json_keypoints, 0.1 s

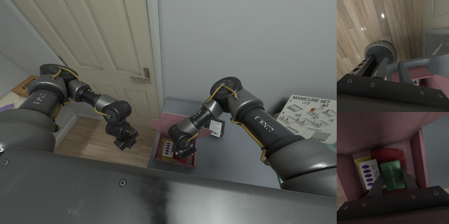R 318 -44 89, 23 -1 -97, -6 -100 0, 49. L 295 245 145, 0 0 -100, 86 -50 0, 28. Base. Head 8 56. Camera 121 9 782, 55 8 -83, 14 -99 0
{"right": {"points": [290.9, -42.8, 206.0, 320.0, -9.9, 89.1, 316.2, -78.6, 89.1]}, "left": {"points": [294.9, 245.4, 265.0, 315.8, 233.1, 145.0, 273.9, 257.5, 144.9]}, "base": [0.0, 0.0, 0.000], "head": [0.141, 0.979]}

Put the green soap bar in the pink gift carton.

{"right": {"points": [288.4, -41.9, 171.7, 321.4, -15.0, 55.9, 318.2, -72.5, 55.9]}, "left": {"points": [294.5, 245.7, 264.8, 315.4, 233.4, 144.8, 273.5, 257.8, 144.8]}, "head": [0.139, 0.979]}
